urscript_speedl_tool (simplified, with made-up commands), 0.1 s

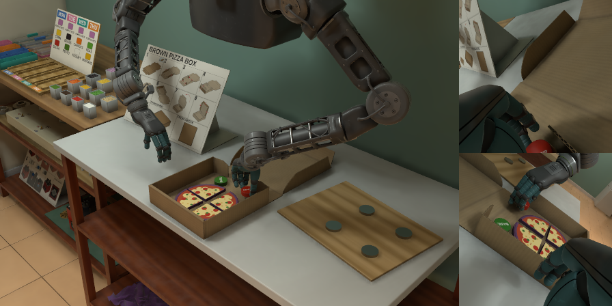R -231 845 1533, 0 100 -1, 69 -1 -72, 88, tips 15 -5 125, 21 98 125, 4 98 125, -12 99 121. L 55 895 1391, 0 100 1, 31 1 -95, 44, tips 16 -22 124, 21 -90 128, 4 -71 126, -12 -79 122. Base. Camera 1793, 0 49 87, 100 0 0

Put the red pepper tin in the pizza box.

right: speedl(in_tool([0.000, 0.000, 0.000, 0.00, 0.00, 0.00]), a=5)
right: rq_move(20)
right: set_thumb([0.000, 0.000, 0.000])
right: set_index([0.000, 0.000, 0.000])
right: set_middle([0.000, 0.000, 0.000])
right: set_ring([0.000, 0.000, 0.000])
left: speedl(in_tool([0.000, 0.005, 0.055, 0.00, 0.00, 0.00]), a=5)
left: rq_move(179)
left: set_thumb([0.000, 0.000, 0.000])
left: set_index([0.000, 0.000, 0.000])
left: set_middle([0.000, 0.000, 0.000])
left: set_ring([0.000, 0.000, 0.000])
set_base([0.000, 0.000, 0.00])
